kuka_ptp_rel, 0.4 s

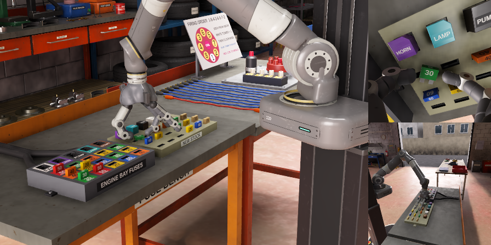R joints 28 47 -46 106 32 55 69, 299 -473 9, 0 0 -100, -100 4 0, 42, tips 0 -34 158, 30 125 157, 0 31 160, -30 125 157. Torso joints 773. Base. Camera 1146 989 563, -55 -79 -29, -82 58 -2

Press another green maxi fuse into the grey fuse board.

PTP_REL {A1 0.20, A2 0.51, A3 0.27, A4 0.00, A5 0.58, A6 -0.35, A7 0.15}
GRIP(40.7)
SET_thumb({thumb_x 0.0, thumb_y 2.5, thumb_z 0.5})
SET_middle({middle_x 0.0, middle_y -2.7, middle_z -0.1})
